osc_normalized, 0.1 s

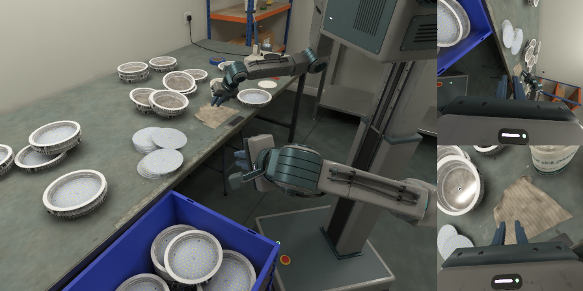R 414 -448 831, 38 -39 -84, -92 -22 -32, 20. L 463 171 1003, 24 -83 -51, 10 -50 86, 12. Camera 607 657 1412, -15 -79 -59, -98 19 -1

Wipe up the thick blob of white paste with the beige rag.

[0.035, -0.024, -0.014, 0.056, -0.034, -0.092, 0.64, 0.000, 0.000, 0.000, 0.000, 0.000, 0.000, 0.77]
